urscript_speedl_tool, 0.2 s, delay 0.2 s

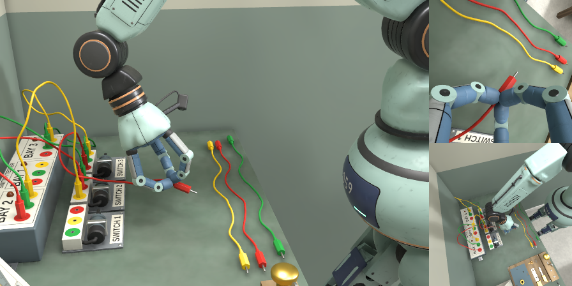R -68 416 726, 45 89 -13, 9 -20 -98, 2, tips 0 -10 132, 6 3 130, -8 6 132. Base. Camera 483, 0 42 91, 100 0 0

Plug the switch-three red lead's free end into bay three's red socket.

speedl(in_tool([0.006, -0.016, -0.213, 0.25, -0.38, 0.52]), a=5)
rq_move(255)
set_thumb([0.000, 0.005, 0.000])
set_index([-0.005, 0.000, 0.000])
set_middle([0.005, 0.000, -0.004])
set_base([0.000, 0.000, 0.00])
